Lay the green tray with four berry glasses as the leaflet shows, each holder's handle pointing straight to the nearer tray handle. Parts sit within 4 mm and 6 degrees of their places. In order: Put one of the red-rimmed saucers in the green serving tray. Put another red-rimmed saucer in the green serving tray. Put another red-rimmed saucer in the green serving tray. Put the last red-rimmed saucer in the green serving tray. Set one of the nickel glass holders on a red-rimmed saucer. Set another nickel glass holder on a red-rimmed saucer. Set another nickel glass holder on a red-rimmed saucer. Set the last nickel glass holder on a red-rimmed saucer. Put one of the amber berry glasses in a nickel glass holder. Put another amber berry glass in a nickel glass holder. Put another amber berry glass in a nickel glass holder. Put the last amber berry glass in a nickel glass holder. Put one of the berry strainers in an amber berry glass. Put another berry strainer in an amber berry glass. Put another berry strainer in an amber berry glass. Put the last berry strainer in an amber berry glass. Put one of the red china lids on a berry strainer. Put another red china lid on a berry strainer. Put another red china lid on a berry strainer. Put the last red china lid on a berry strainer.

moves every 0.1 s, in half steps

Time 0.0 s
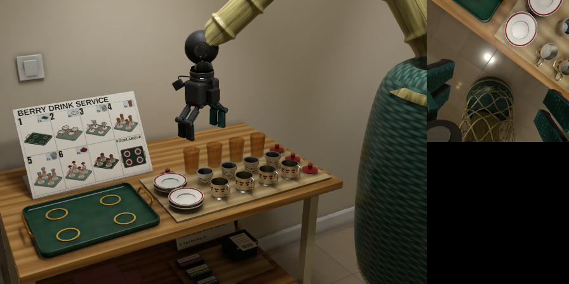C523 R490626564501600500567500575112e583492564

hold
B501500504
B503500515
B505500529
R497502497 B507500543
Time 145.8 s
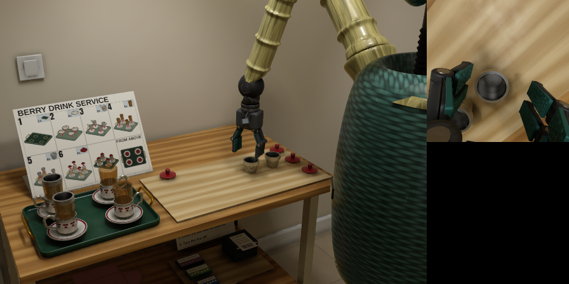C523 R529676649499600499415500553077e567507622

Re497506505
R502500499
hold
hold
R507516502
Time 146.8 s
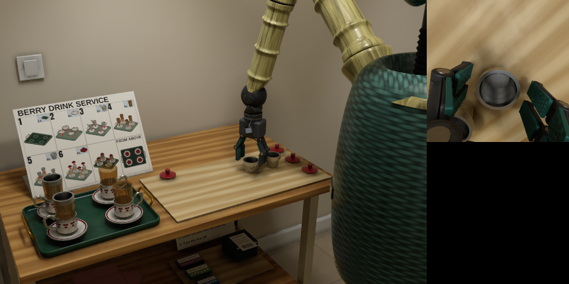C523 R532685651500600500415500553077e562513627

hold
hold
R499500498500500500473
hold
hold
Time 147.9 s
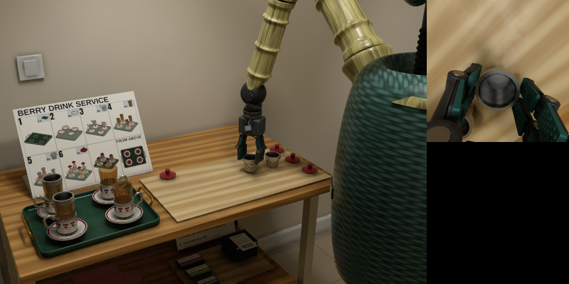C523 R531681650500600500415500553056e563511626

R462438482
R438436472
R417444465
R408454460
R403464459
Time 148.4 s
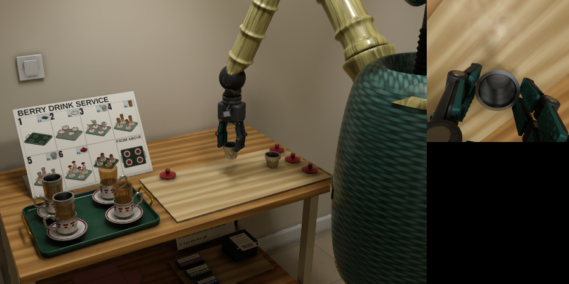C523 R511666641501600501415500553056e560502613

R401470457
R399474458
R401476457
R400478456
R401478457
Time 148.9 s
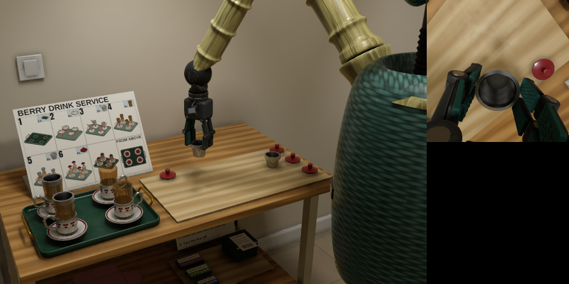C523 R483660630501600501415500553056e547502603

R399476458
R401476457
R401478457
R401478457
R400476456
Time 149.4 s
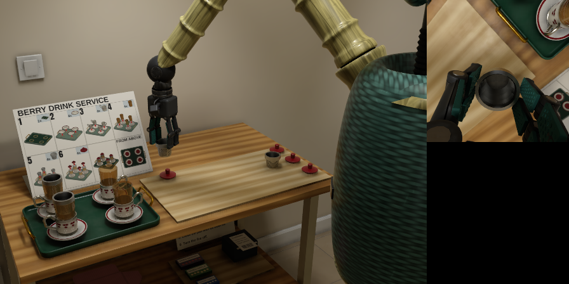C523 R456653618501600500415500553056e534505594

R400476456
R399478458e450522464
R401482457e446526463
R401488457e447532467
R403498459e446540472
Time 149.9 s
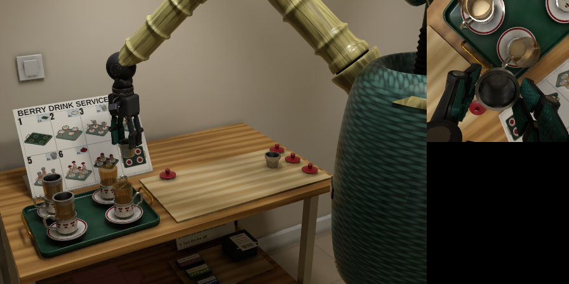C523 R428649606501600500415501553056e519512584

R413510464e447544475
R439516474e460536484
R467518486e475524493
R488510495
R498502499
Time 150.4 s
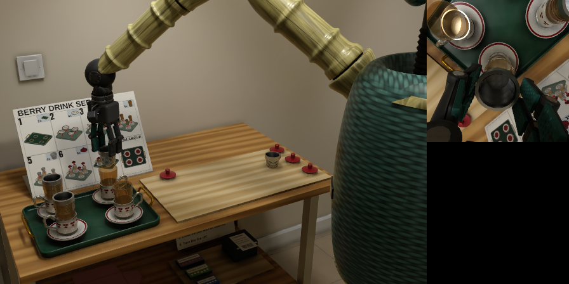C523 R416652601500600500415500553056e509521580

hold
hold
R498512499
R495528497
R495540497
R498542499
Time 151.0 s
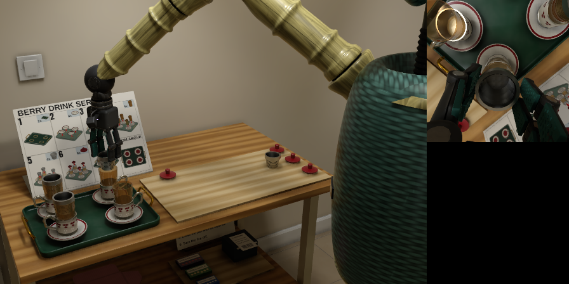C523 R415658600500600500415500553056e507524580

R500538500
R502532499
R502524499
R500516500
hold
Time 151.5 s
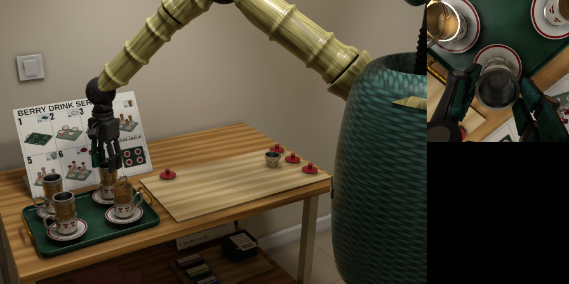C523 R415666600500600500415500553056e504529581

hold
R502502499500502500518
hold
R499500498500500500500
hold
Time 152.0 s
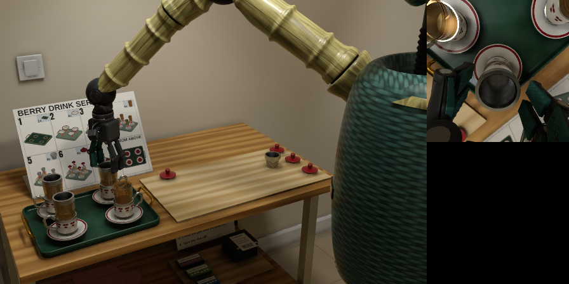C523 R416666600500600500415500553074e504529581

R500496500
R502486499
R502474499
R507462502
R517458508
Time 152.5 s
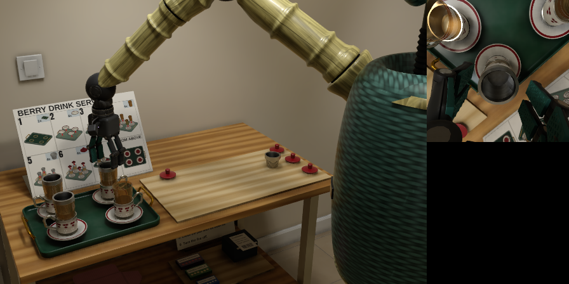C523 R416662601500600500415500553074e506526581

R542462517
R568472528
R585488536
R592502540
R592508540e547468528
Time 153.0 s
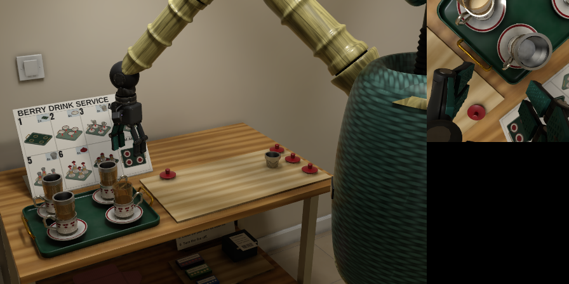C523 R434656609500600500415499553074e519514587

R593508542e547470528
R594508540e548474530
R594510540e548478530
R592510540e548480530
R594510540499500498503e549480532
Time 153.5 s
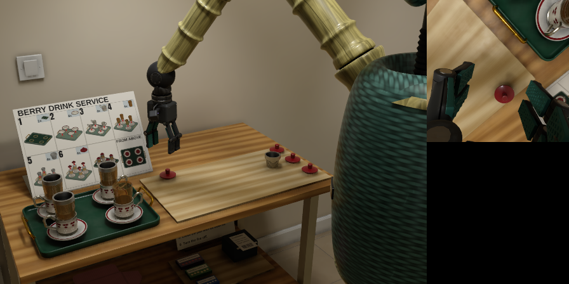C523 R458658619499600500415499553074e533507596

R594510540
R595510542
R595510542
R592510540
R592510540
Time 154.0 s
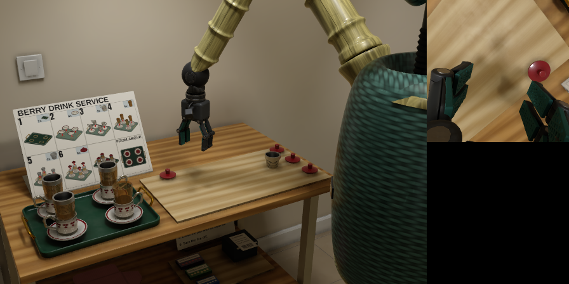C523 R486662632500600500415500553077e547503605

R594510540
R594508540
R592508540
R592510540
R592510540
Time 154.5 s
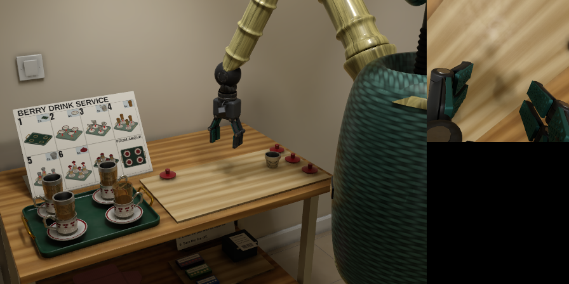C523 R512664644500600500415500553077e563502615

R594510540
R594512540
R594516540
R591520541
R588528539
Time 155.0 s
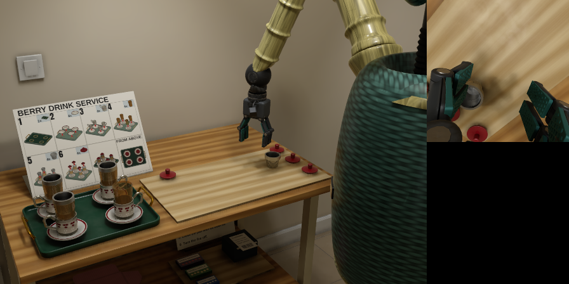C523 R537668655499600499415500553077e580503623

R581536535
R557536525
R535532515
R516518506
hold
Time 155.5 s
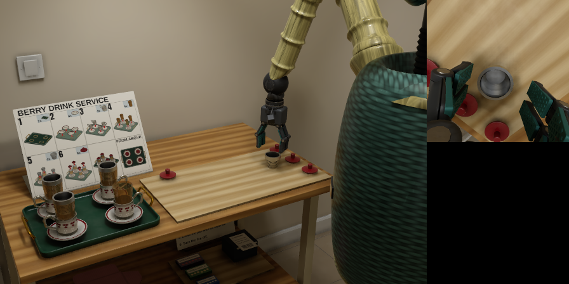C523 R551677661500600499415500553077e586508631

hold
hold
R502514501
R505530503
R504532501
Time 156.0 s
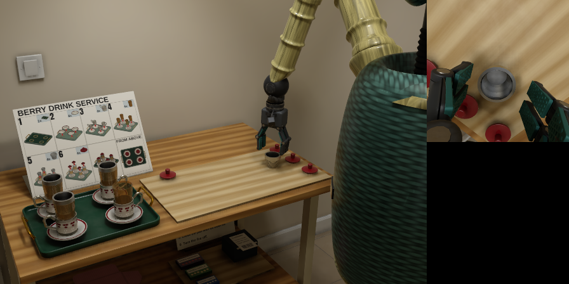C523 R552680662500600500415500553077e584510632

R504526501
R502518499
R501512498
hold
hold
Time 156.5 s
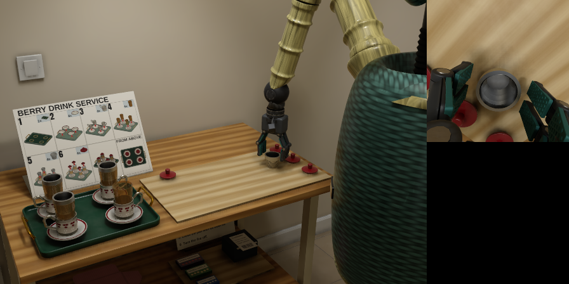C523 R552685662500600500415500553077e581514635

R500498500500500500473
hold
hold
R499500498
hold
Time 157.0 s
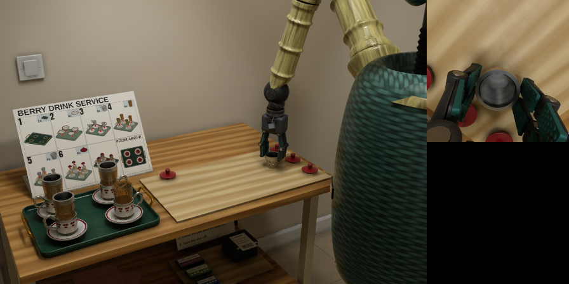C523 R552685662500600500415500553056e581513635

hold
R497488497
R495472495
R484450486e502464464
R467438472e495454452
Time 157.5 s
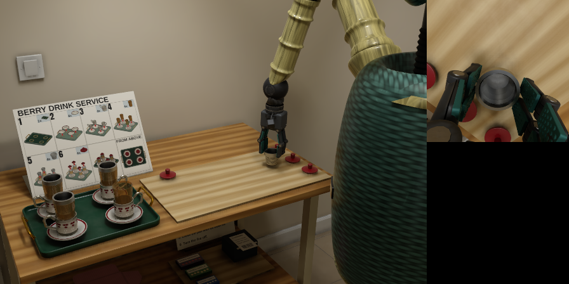C523 R551679661500600500415500553056e582509631

R444436456e482454445
R428446445e470462446
R419458442500500500500e459470449
R416468439
R411474436
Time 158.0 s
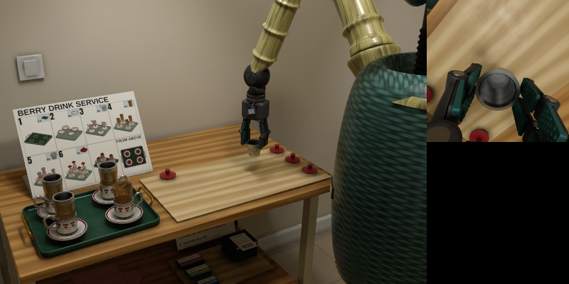C523 R531666646501600501415500553056e572499616

R413478435
R413480435
R414480437
R411480436
R411480436
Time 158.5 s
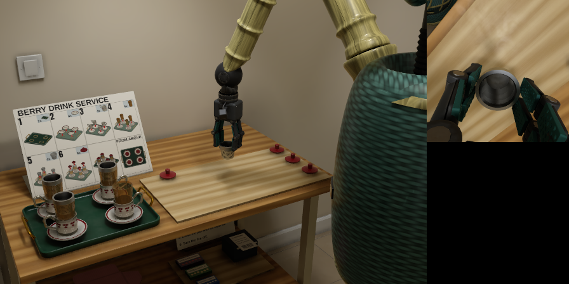C523 R508661629501600500415500553056e557496603

R411482436
R414482437
R414480437
R411480436
R413480435
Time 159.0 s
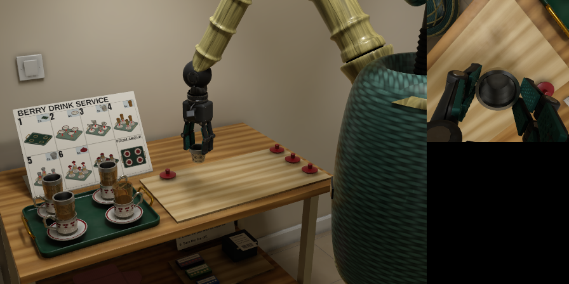C523 R483656611501600501415500553056e544496590

R414480437e457504452
R414480437
R411482436
R412482438
R414482437
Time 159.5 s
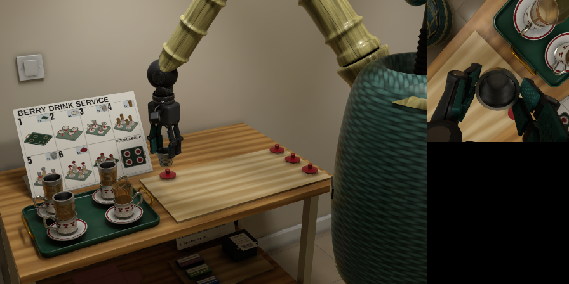C523 R459651593501600500415501553056e532498576

R414484437
R414490437
R417502440
R422512445
R443518460
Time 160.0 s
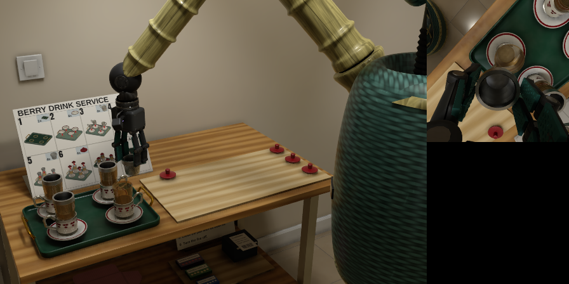C523 R439649578501600500415501553056e519505565

R468520476
R489512491
hold
hold
hold
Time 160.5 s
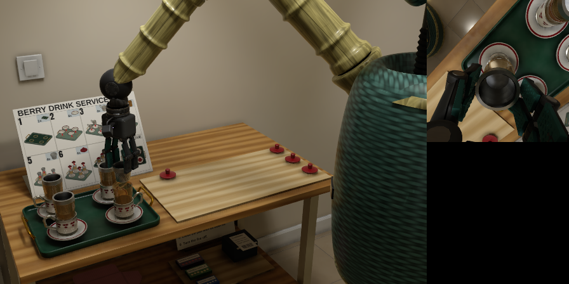C523 R432652573500600500415500553056e516508564

R498514499
R495528497
R495538497
R498540499
R500538500501500502500
